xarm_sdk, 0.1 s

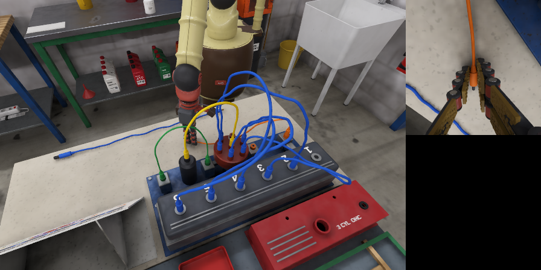R 649 -123 20, 1 0 -100, 96 -27 1, 12. Base. Camera 1178 -51 659, -65 -4 -76, -3 100 -2
arm.set_servo_cartesian([649.3, -122.7, 19.8, 179.4, 0.1, 74.3])
arm.set_gripper_position(75)
base.move(0.0, 0.0, 0.0)

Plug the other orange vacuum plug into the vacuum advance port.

arm.set_servo_cartesian([649.6, -122.4, 27.5, 179.3, -0.4, 74.0])
arm.set_gripper_position(0)
base.move(-0.1, 0.1, 0.0)
